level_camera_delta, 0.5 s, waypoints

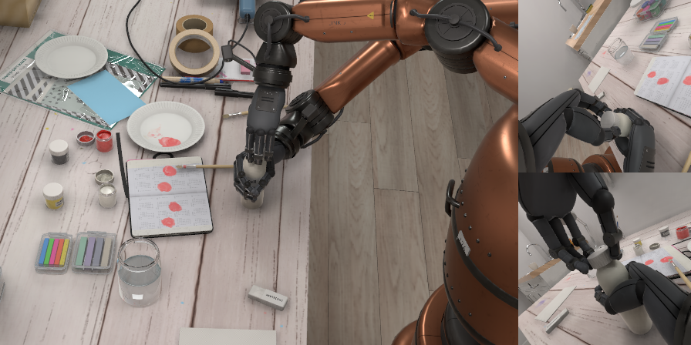R 58 1045 1041, 2 18 -98, -100 0 -2, 0, tips 13 35 101, 18 42 102, 5 37 100, -10 38 99. L 57 984 1080, -1 100 0, 14 0 99, 24, tips 13 -20 104, 17 -57 106, 3 -56 105, -10 -50 102. Camera 1111, 4 69 72, 100 -6 0

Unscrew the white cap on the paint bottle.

R500504500499500499500t499521490i498483490m500499499r500498499 L502504503500562498523t500511500i500487499m501487500r500486500
